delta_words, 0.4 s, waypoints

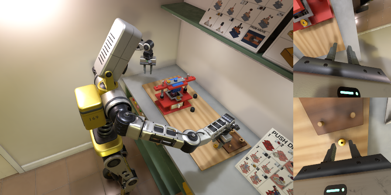R 429 936 637, 0 100 0, 41 0 -91, 40. L 11 743 1122, -1 100 0, -99 -1 10, 32. Base. Camera 987, 0 66 75, 100 0 0

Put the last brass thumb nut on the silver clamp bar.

R down 25 away 1 L right 0
